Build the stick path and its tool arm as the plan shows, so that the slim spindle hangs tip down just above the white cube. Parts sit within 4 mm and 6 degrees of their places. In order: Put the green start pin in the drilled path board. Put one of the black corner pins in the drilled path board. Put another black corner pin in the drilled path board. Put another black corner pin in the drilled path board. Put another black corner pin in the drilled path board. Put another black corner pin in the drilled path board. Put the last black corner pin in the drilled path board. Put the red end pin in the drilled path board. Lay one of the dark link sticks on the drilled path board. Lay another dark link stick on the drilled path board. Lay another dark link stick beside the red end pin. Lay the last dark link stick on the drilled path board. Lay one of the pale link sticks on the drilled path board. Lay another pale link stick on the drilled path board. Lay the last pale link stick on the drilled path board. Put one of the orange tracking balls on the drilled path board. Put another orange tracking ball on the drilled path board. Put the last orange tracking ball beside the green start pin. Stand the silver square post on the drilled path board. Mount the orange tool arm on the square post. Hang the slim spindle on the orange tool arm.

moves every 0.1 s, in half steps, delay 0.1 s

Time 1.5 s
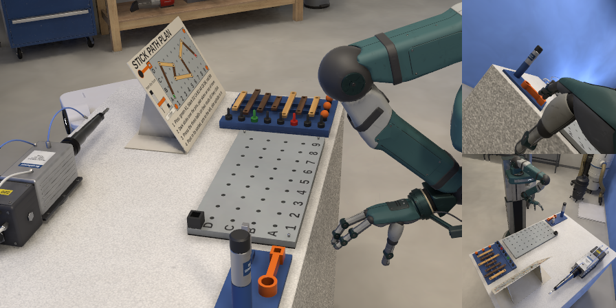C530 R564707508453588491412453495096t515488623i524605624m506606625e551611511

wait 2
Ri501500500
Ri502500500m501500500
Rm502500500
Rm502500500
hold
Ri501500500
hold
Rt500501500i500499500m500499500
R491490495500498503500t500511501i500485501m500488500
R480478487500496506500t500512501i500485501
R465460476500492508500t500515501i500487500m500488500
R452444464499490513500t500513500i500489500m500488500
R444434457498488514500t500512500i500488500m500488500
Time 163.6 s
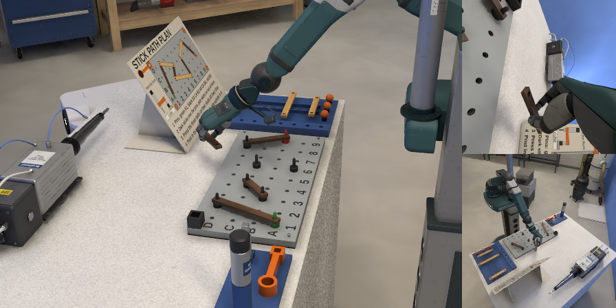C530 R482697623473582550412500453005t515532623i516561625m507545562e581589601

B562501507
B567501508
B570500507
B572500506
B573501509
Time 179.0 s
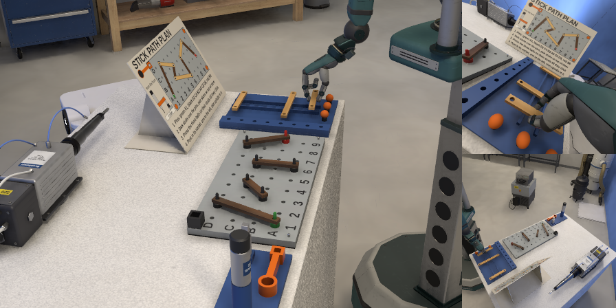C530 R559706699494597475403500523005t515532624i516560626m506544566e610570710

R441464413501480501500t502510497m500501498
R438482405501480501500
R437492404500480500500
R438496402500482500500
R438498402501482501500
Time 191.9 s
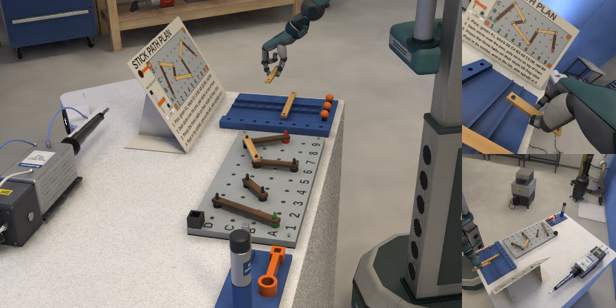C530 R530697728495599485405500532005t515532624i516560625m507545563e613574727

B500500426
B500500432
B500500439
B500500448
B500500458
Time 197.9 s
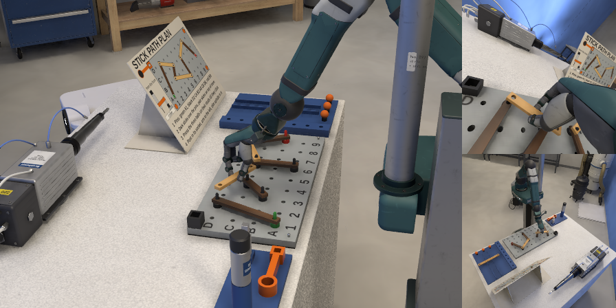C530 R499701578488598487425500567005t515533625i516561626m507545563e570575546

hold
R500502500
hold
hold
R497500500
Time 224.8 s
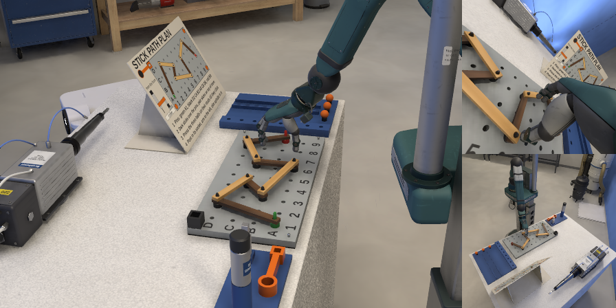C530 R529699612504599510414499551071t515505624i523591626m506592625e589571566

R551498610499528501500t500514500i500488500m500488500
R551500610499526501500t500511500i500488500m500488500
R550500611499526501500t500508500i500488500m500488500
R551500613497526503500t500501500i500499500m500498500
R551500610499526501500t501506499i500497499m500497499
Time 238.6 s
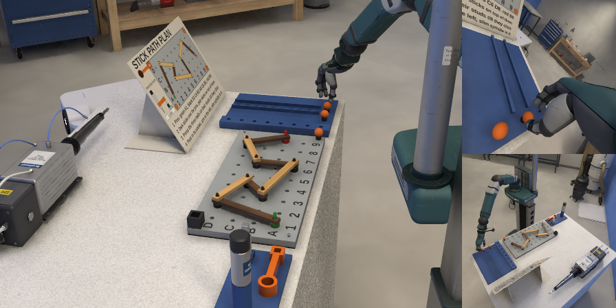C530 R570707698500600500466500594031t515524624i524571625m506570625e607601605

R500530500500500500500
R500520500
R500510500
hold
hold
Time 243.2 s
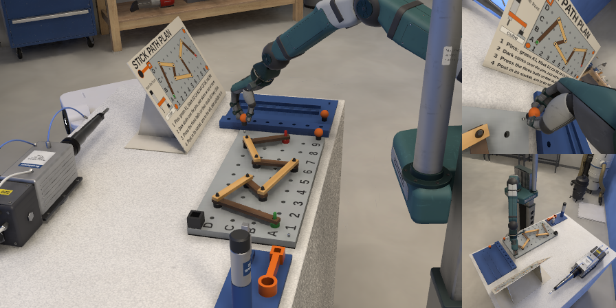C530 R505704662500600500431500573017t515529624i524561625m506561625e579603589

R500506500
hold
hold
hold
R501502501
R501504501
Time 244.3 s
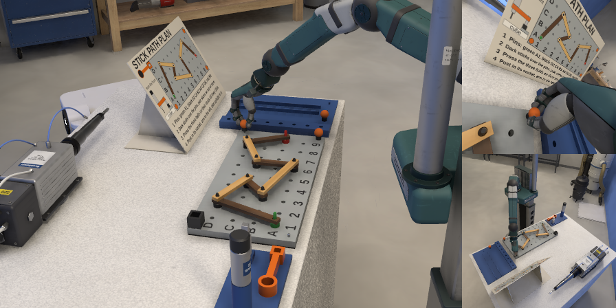C530 R505708662500600500431500573017t515529624i524561625m506561625e579606590

Rt501523492
R500500500
hold
hold
R501506501
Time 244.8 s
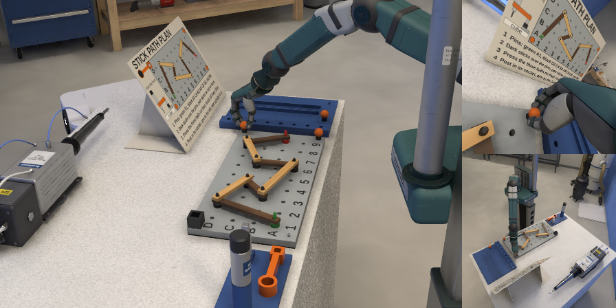C530 R505709662500600500431500573016t515529624i524561625m506561625e578607590

R501510501
R500512500
R500516500t503526490i498486494m499488494
R501520501t503529488i498485494m499486493
R501522501t504533486i497484493m499485493
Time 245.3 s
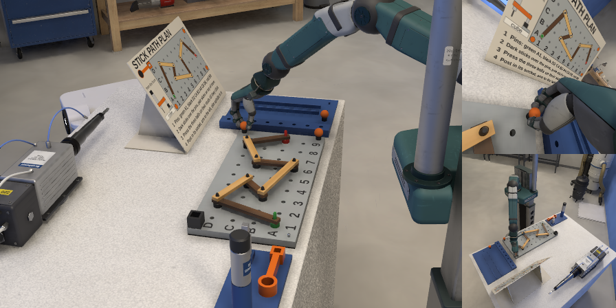C530 R505709662499600500431499573016t515529624i524560625m506560624e578608590

R500522500i497485494m499486494
R500520500
R501512501
R501506501
R501500501
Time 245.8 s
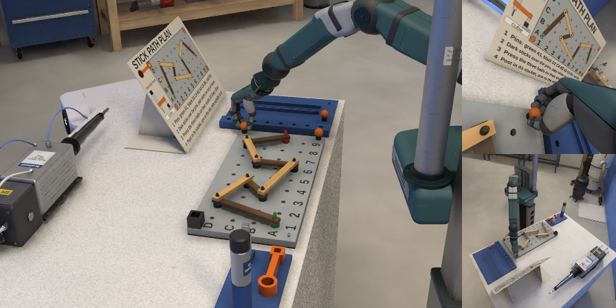C530 R505710661500600500431499573015t515529624i525560625m505560624e578608590

R501496501
R501494501
R500492500
R501492501
hold
hold
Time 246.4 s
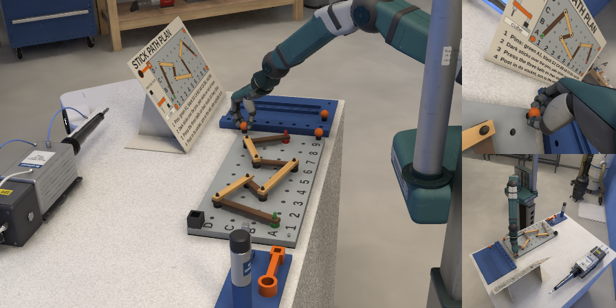C530 R505709661500600500431500573015t515529624i525560625m505560625e578607590

R499496501
R500500500t502525491i497488496m500490495
R501500501t501509498i499496499m500497499
R500500500t500499500i500501500m500501500
Rt500497500i500503500m500503500
R500500500t500496500i500505500m500505500
Rt500494500i500509500m501510500
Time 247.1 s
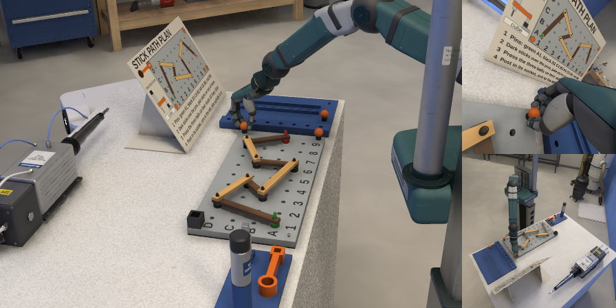C530 R505709662500600500431500573020t515526624i525562625m505561625e578607590

Ri499507500
Rt500499500m501505500
R501498499
R501480499
R504458501
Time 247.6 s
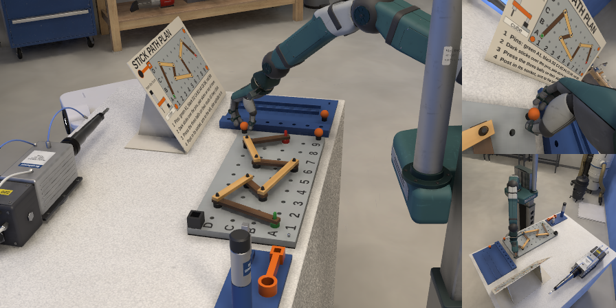C530 R505709662500600500431500573033t515522624i524570625m506570625e578607590

R529446510500504500500
R557450520500508500500
R583470531500512500500
R598490536500516500500
R603500538499518499500
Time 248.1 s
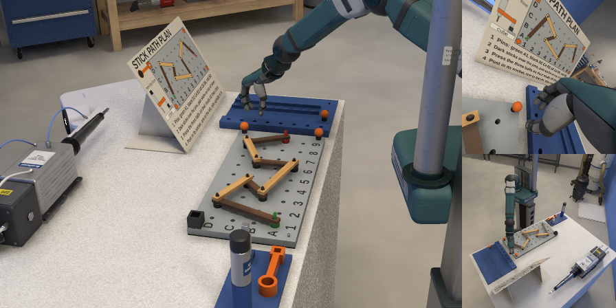C530 R513699664500600501434499575032t515523624i524570625m506570625e585596590

R605500540499518499500m501500500
R608498539500518500500
R609500538500518500500
R608500539500518500500
R605502540499518499500
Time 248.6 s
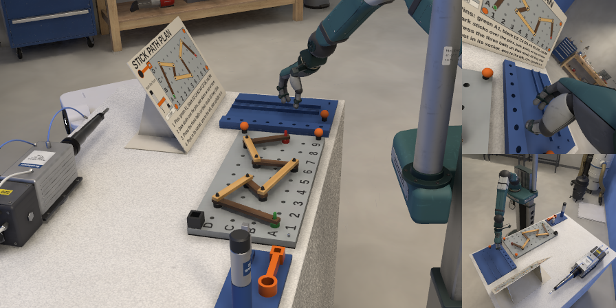C530 R543698675499600500449499586032t515523624i524570625m507570625e596590594

R596504537499516499500
R583510531500514500500
R555520520500508500500
R532526510500504500500
R514524505
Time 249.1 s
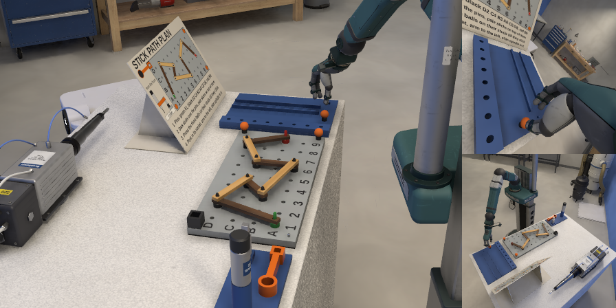C530 R564701683500600500461500592032t515523624i524570625m507570625e605589598

R506516503
R501510501500500500500
R500506500
R500504500
hold
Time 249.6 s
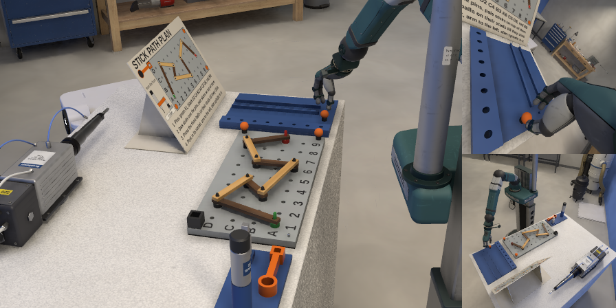C530 R566705684500600500461500592032t515523624i524570625m507570625e605591600

hold
hold
R501512499
R503528497
R501534499
R500530500
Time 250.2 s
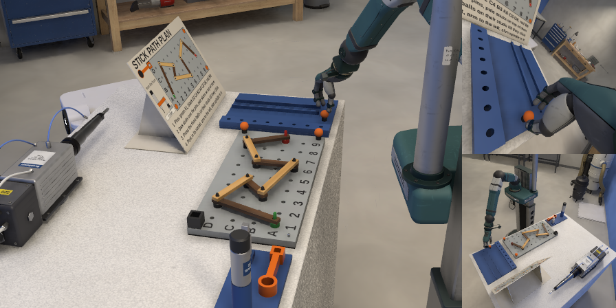C530 R566708683500600500461500592032t515523624i524570625m507570625e605593601

R500520500
hold
hold
R500500500
Rt500505500i500495500m500496500
hold
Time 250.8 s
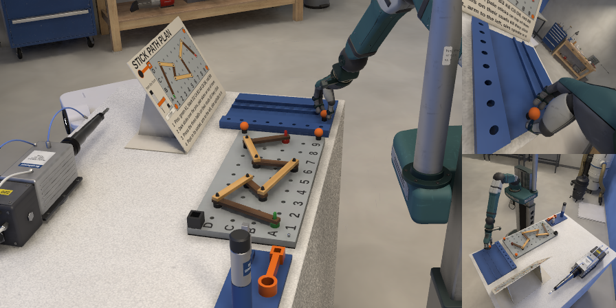C530 R566712683500600500461500592032t515523624i524570625m507570625e605596602

Rt500505500i500495500m500496500
Rt500504500i500495500m500496500
Rt500504500i500495500m500496500
Rt500499500i500495500m500496500
Rt500501500i500499500m500500501
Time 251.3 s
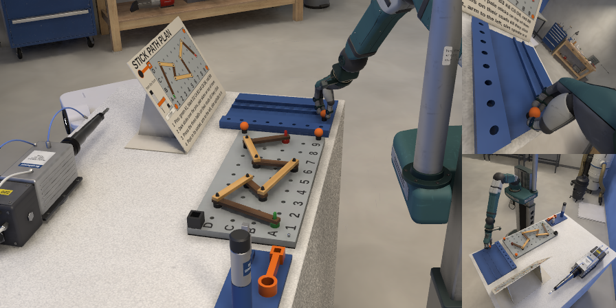C530 R566712683500600500461500592020t515528625i524563626m507564625e604596602

Rt501514496i499494498m499496498
Rt503528490i498489495m499490495
Rt504535485i497483493m499485492
Rt504533486
R500500500m499485493
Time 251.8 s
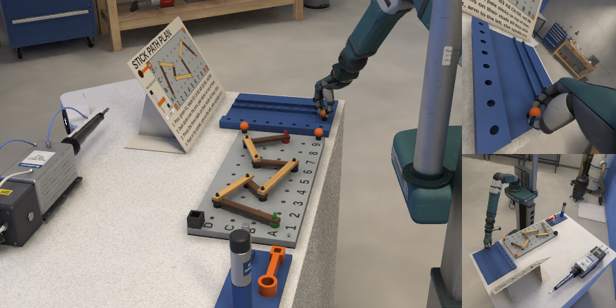C530 R566713683500600500461500592016t515531624i524562625m506563624e604596602

hold
hold
R500478500
R500456494
R493436475500496500500
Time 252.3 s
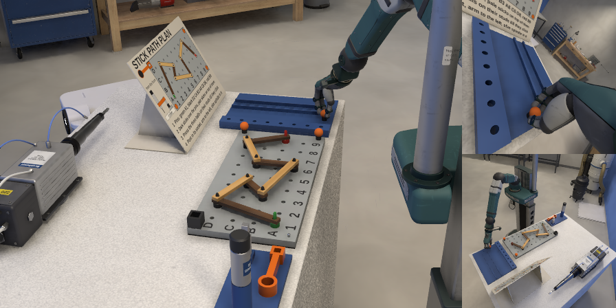C530 R566711683500600500461500592015t515531624i524562625m505562624e605595602

R488432451500494500500
R481444426500492500500
R476464405499488499500
R473482394499486499500
R472492392499486499500
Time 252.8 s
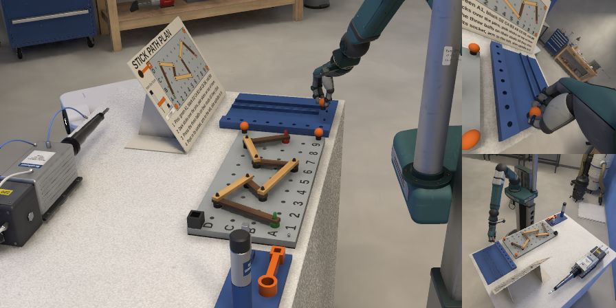C530 R563697669500600501456499590015t515531624i524562625m505562624e605580591

R472498392497486500500
R470500391497484500500
R470502391500482500500
R470502391500482500500
R469502389497482500500
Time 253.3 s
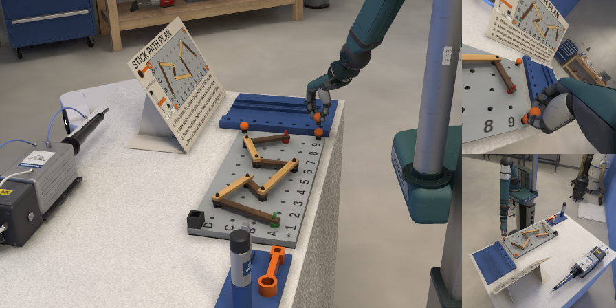C530 R556696641500600501444499583015t515531624i524562625m505562624e603570578

R469500389497480500500t503532486i497482493m501486494
R469500389499478499500
R469500389500478500500
R469500389499478501500
R469502389497476500500
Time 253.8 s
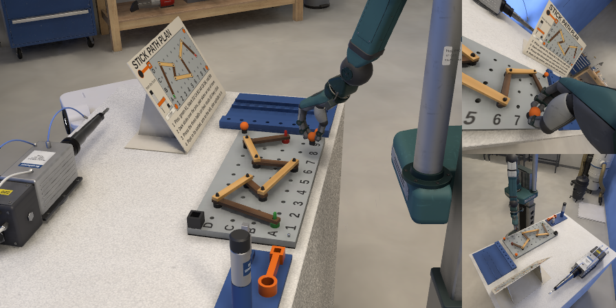C530 R549696613500600501429499571015t515531624i526561625m507563625e599564567

R469500389499474499500
R469500389500474500500
R468500387499472501500
R468500387497472500500
R468500387499470499500
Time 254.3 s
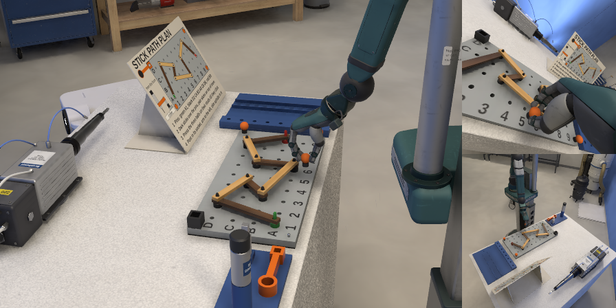C530 R542696588500600501416500555015t514531624i526561625m507563625e596562556

R468500387499470501500
R467500385499470501500t506532485i495483493
R468502384497470500500
R470502385499468499500
R470504388500470500500
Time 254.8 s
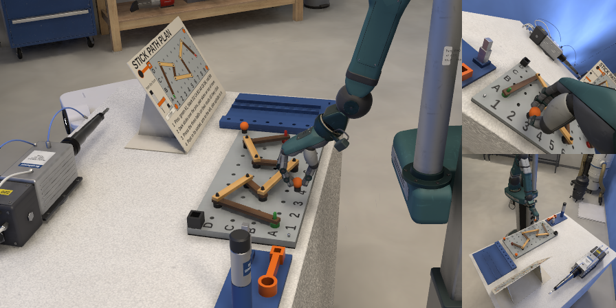C530 R534696557500600501404500528016t515531624i525561625m507563625e592561544

R473514402499474501500
R478526417499480501500
R485534445497486500500
R492534471
R498526487
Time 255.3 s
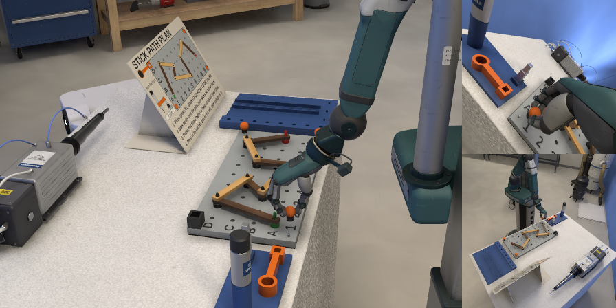C530 R529700537500600501400500508016t515531624i524561625m507563625e585564535

R500516494
R500510497
hold
R500502500
hold
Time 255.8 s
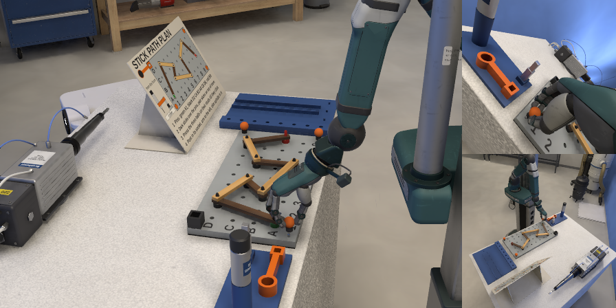C530 R529705534500600500400500507016t515531624i524561625m507563625e581567535

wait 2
R499502501
R499504501
R499508501
R500510500
R500512500
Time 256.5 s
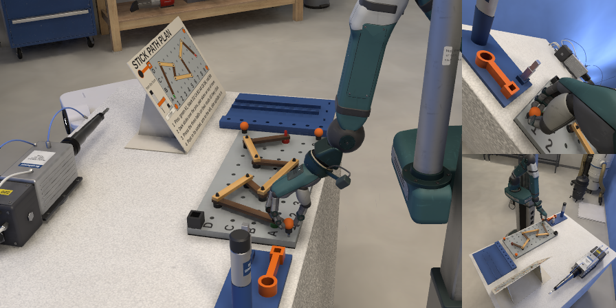C530 R528707535500600500400500507016t515531624i524561625m507563625e580568535

R501512501t506532486
R501510501
hold
R500500500500498500500
hold
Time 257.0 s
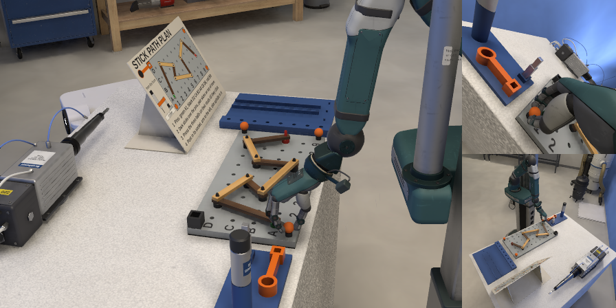C530 R528709535500600500400500507016t516531624i524562625m507562625e577570535

hold
R500506500500500500500
R500510500
R500512500
R500514500
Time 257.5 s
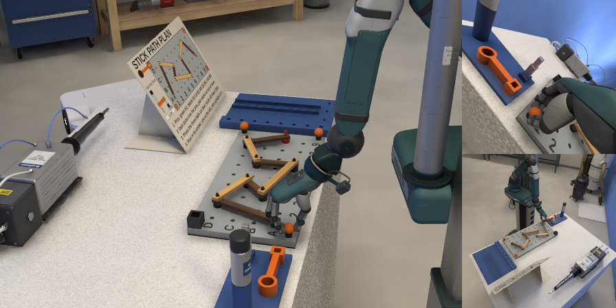C530 R528709535500600500400500506016t516531624i524562625m507562624e577571535

R500518500
R500520500
Rt503533486i497484494
hold
R501510501
R501504501
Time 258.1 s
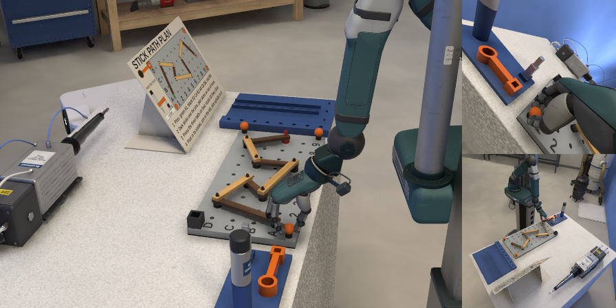C530 R528710534499600500400499506016t516530624i524561625m507562624e576572535

R500500500
R500494500
R500492500
R500492500
hold
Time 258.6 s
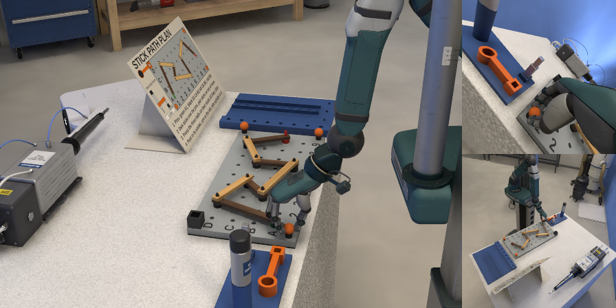C530 R528709535500600500400500506016t516531624i524562625m507562625e577571535

hold
R500496500
R500498500t502525491i497487496m499489495
R500498500t501509498i499496499m499496499
Rt500499500i500501500m500501500
Rt500497500i500503500m500503500
R500500500t500496500i500505500m501505500
Rt500494500i500508500m500508500
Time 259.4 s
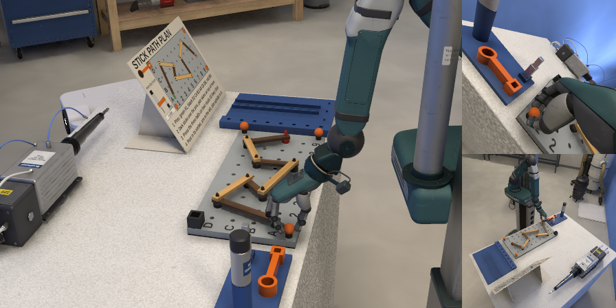C530 R528709535500600500400500506021t516528624i524564626m507564625e577571535

Rt499495500i500506500m500505500
Rt499497500m499503500
R501496501t499500500i499500500
R501478501
R500456500t500501500
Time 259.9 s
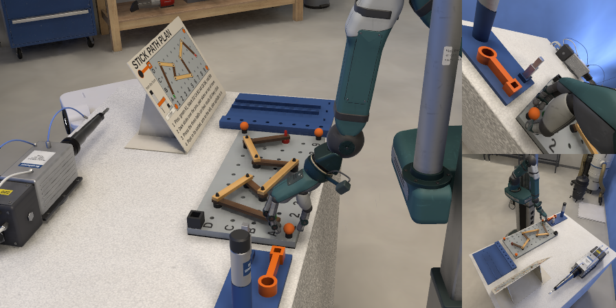C530 R528709535500600500400500506033t515522624i524571626m507570625e577570535

R496432504501500501500
R488416513504498501500t500501500
R472418531510492501500t500505499i500497499m500498500
R452430549517488502500t500502500i500498500
R436458566523484502500t500505499i500497500
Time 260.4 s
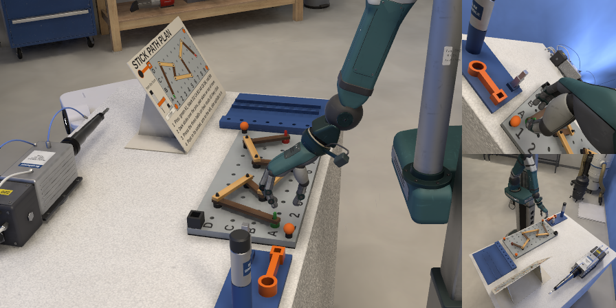C530 R525692538499600504400499504030t515524624i523569625m506570625e592560535

R428482575526482502500t500499500i500501500m500501500
R425496578527482503500i500501500m500499500
R425498578527482503500i500501500
R432500574527482503500m500499500
R441502568526482502500
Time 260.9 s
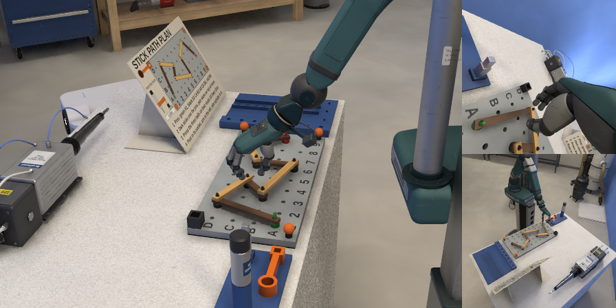C530 R507686557495597525401498488028t515526624i523569625m506568625e588563541

R454502553520486502500
R466500537513490501500
R482500519507496501500
hold
R501500501
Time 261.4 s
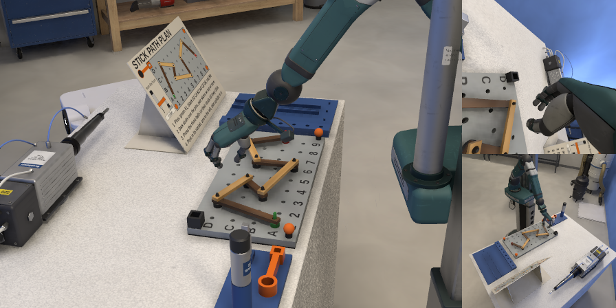C530 R495686569491592539403500477028t515525624i523569625m506568625e582568545

hold
R501500501
B495500498
B487500493
B478500487
R501498496 B469501481
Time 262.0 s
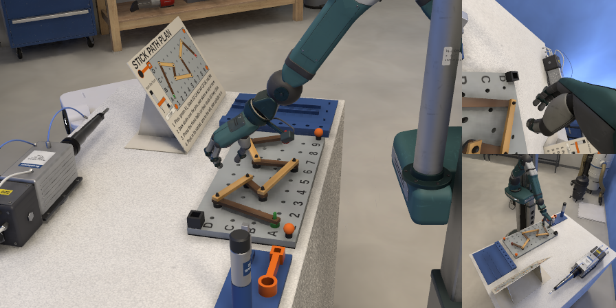C530 R496686569491592539403500477028t515525624i523569625m506568625e582568543

B461501475
B453501472
R501500499 B446501468
B440502463
B435502460
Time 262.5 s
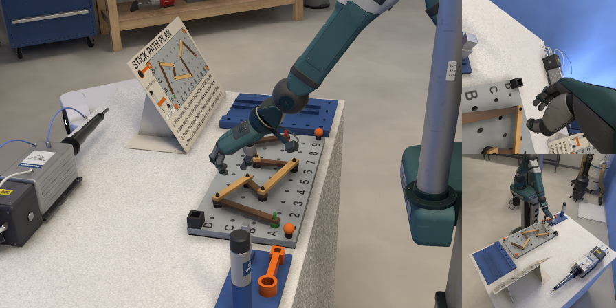C530 R499686559495592540401500487028t515525624i523569625m506568625e583568526

B432503459
B429503457
B428503457
B428503458
B429503457
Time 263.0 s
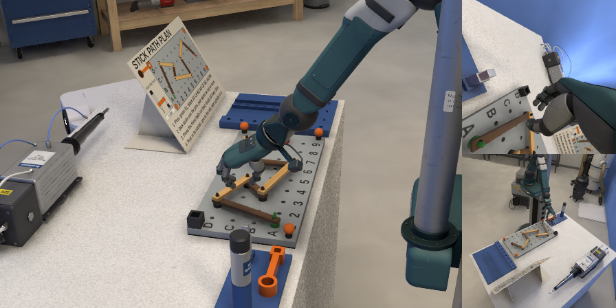C530 R503686546500592540400500501028t515525624i523569625m506568625e581568499

B432503459
B435502462
B440502465
B446502467
B453502471
